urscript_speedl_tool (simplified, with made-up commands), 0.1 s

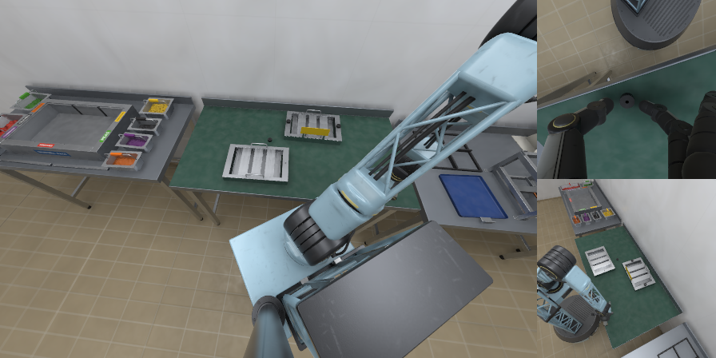R 520 800 386, 0 100 0, -89 0 46, 42, tips 0 -34 176, 30 123 158, 0 32 178, -30 124 157. Base. Camera 837, 0 86 51, 100 0 0

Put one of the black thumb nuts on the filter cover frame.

speedl(in_tool([-0.007, 0.004, 0.041, 0.00, 0.00, 0.00]), a=5)
rq_move(184)
set_thumb([0.000, 0.000, 0.000])
set_index([0.000, 0.000, 0.000])
set_middle([0.000, 0.000, 0.000])
set_ring([0.000, 0.000, 0.000])
set_base([0.000, 0.000, 0.00])
